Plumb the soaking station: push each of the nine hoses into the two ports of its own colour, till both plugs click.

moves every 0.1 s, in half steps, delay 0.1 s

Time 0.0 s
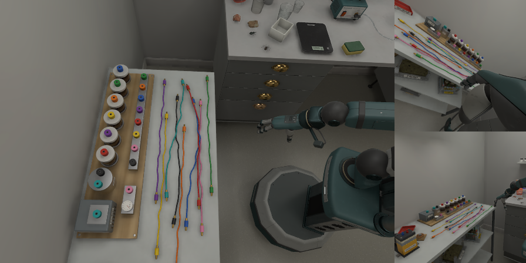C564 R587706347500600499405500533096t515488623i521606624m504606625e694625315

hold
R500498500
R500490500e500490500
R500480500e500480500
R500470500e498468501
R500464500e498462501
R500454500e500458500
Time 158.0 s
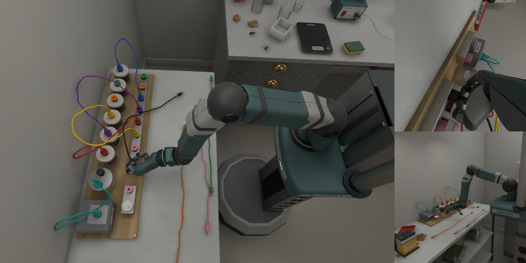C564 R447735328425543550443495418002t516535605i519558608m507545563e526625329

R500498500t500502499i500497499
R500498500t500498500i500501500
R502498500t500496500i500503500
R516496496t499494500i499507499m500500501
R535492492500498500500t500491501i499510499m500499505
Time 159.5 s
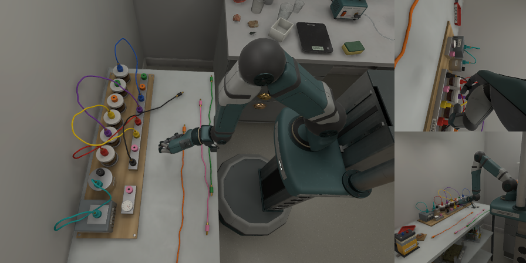C564 R483717346445566551423484438016t517525606i517569607m507543574e543597340

R522484614462550488500
R520496614463552490500
R518506615463552492500
R516514615463554494500
R516522615463554496500
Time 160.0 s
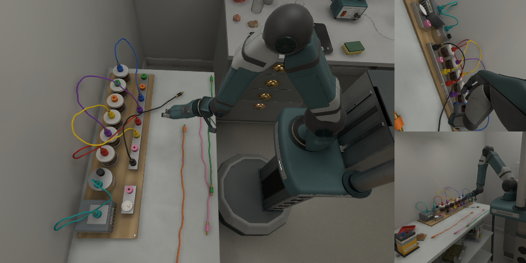C564 R490714373473587541404478485016t517525606i517569607m507543574e553588353

R514528613463554496500
R513534611464554498500
R515538611466554500500
R513544611466554502500
R513550605466552502500
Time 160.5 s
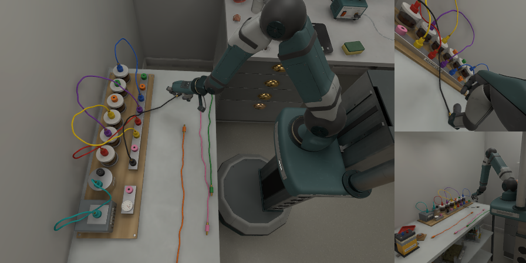C564 R494723400490598518409484538016t517525606i517569607m507543574e554593367

R509560590468548504500
R502566568474540503500
R497560541484524502500
R496548519494510501500
R498526504
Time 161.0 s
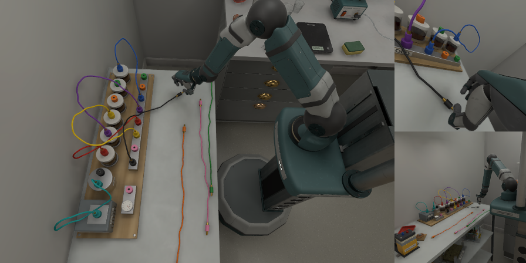C564 R494738419491599496430496571016t517525606i517569607m507543574e550606381

hold
R500500500
R500500500500500500500
R500504500
R494516497500498500500
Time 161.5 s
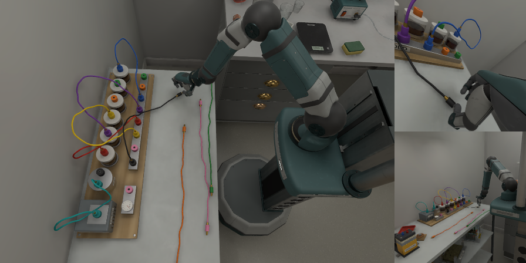C564 R494741419490599495430497572016t517525606i517569607m507543574e549609382

R489528493
R489534493500496500500
R493532495
R498526496
R498520498
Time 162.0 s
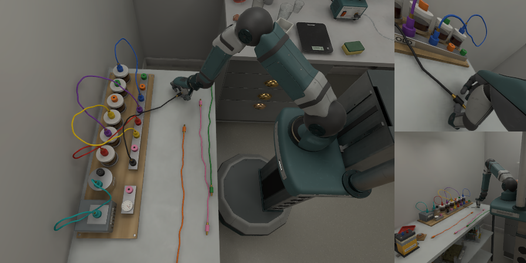C564 R492748418491599495429497570016t517525606i517569607m507543574e546614383

R500512500
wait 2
Rt500500501
Rt501504501i501495500
hold
Rt500504500
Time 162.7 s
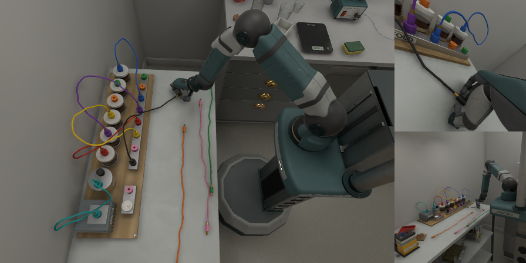C564 R492750418491599495429497570013t517527606i517567607m507543574e545617384

Rt500503500i500495500
hold
Rt500502500i500496500
Rt500503500i500495500
hold
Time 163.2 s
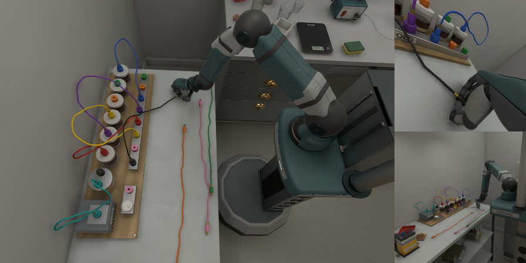C564 R492750418491599495429497570006t518531606i518560608m507543574e545617384

Ri500500501
Rt501504498i501496497m500500499
Rt501510495i502490493m500500497
Rt502514493i503485491
Ri503486492m500500497
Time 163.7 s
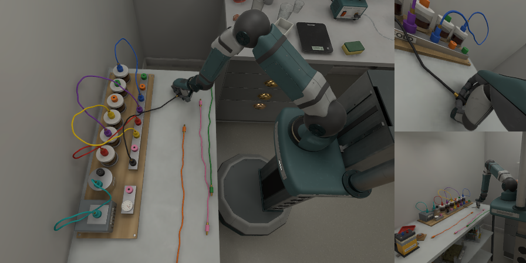C564 R492750418491599495429497570002t518534605i519558607m507543572e545617384

Rt502514493i503485492m500500497
Rm500500497
Rt501514493m500500497
Rm500500497
R498496498
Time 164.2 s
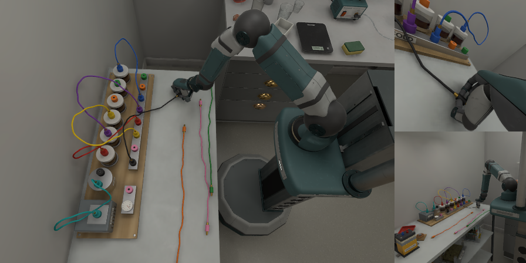C564 R492750418491599495429497570001t518534605i519557607m507543568e545617384

R495480491500498500500m500500497
R490458481500496500500
R484432466500496504500
R474414453499496508500m500501498
R466404436495498513500
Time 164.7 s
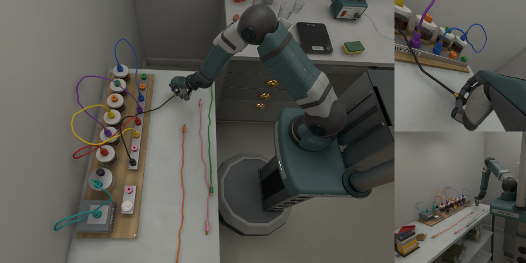C564 R489740413489599495427495568001t517534605i519558607m507543564e546610380

R460400422494500517500
R455400413492500521500
R451406407489500524500
R448414402487498526500
R445420398487498526500
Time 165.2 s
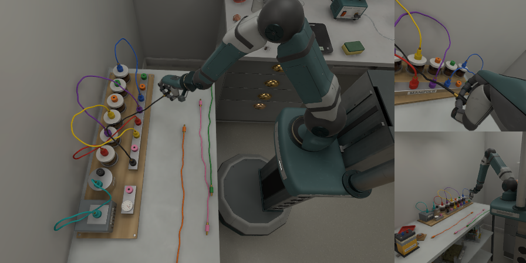C564 R478714392472595488429487569001t517534605i519558607m507544563e553593364

R443424394485496524500
R442428390483494524500
R440430388481494524500
R440432388479494523500
R440434388479492523500
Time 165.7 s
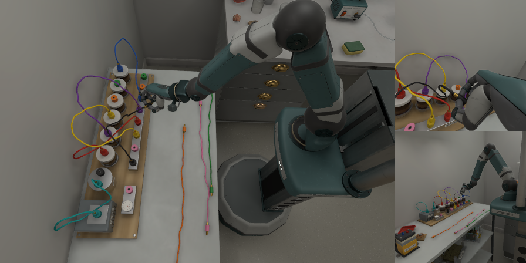C564 R463695365453584474429481568001t517534605i519558607m507544563e557585351

R442436386479492523500
R442438386476492521500
R438442387474492519500
R434448385474492519500
R432462383472492517500
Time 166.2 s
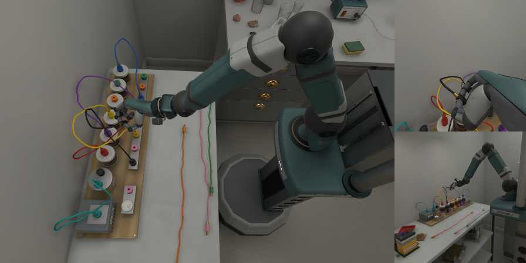C564 R447678336441567454428483567001t517534605i519558607m507544563e558583340

R426486386472492517500
R423516394472492517500
R426560424472496515500
R436600455473502513500
R449626478479502511500
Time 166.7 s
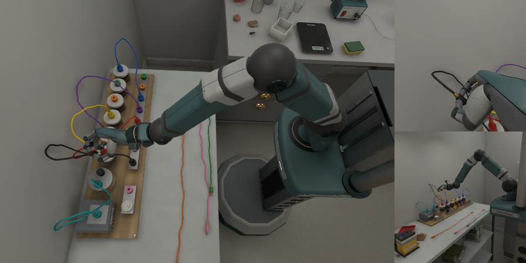C564 R428681310436544437427489567001t517534605i519557607m507544563e544595332

R459632493487502508500
R470620500492502503500
R480600502
R488576503
R495554505t502515492i503484491m500501500
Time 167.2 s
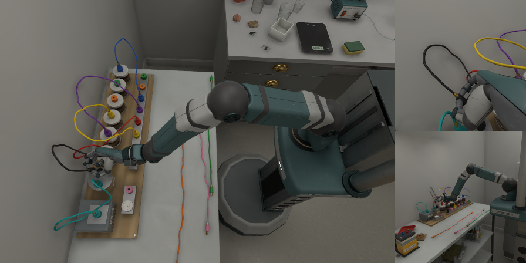C564 R419710307433536435428492569001t517535605i519557607m507544563e527623328

R498530504
R500512504
hold
hold
hold
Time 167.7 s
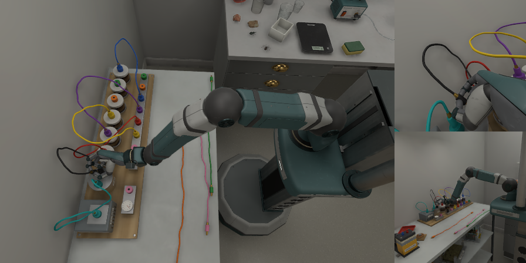C564 R418715308433536435428492569002t517535605i519557608m507545563e524629328

hold
hold
R500498502
hold
hold
hold
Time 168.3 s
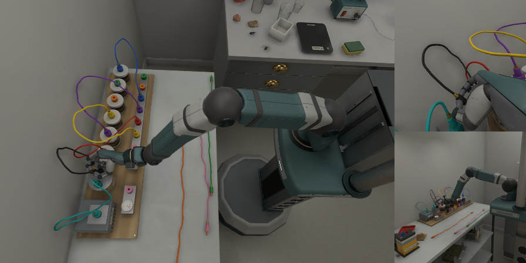C564 R418715308433536435428492569002t517535605i519557608m507545563e524629329

R504506502488502497500
R506510503479506494500
R506516503483504496500
R504516502
R504512503
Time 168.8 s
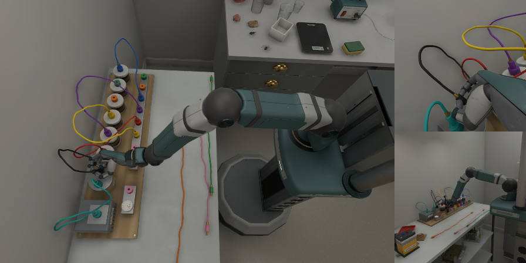C564 R419717308432531433430501571002t517535605i519557608m507545563e524630329

R505506505
R507504509500502500500
R509504509
R509506509
R509508509
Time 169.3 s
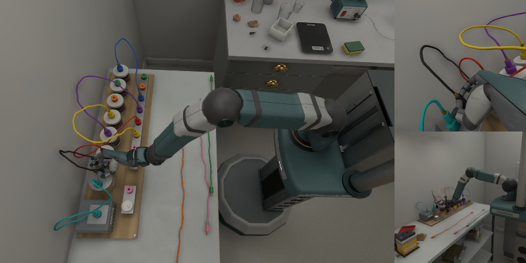C564 R420718309432531434430501572002t517534606i519557608m507545563e524630329

R509508507
hold
hold
hold
hold
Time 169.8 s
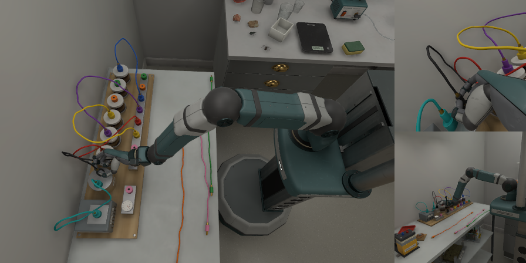C564 R421719310432531434431501572002t517534606i519557608m507545563e524630329

R504510500498500504500
R506516497499500508500
R506522497
R504524500
R504528498500500500500
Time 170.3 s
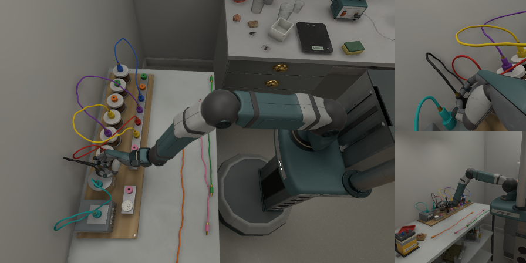C564 R421720310431528434431498572002t518535605i519558608m507545563e523633329

R506528497
R506528497
hold
hold
hold
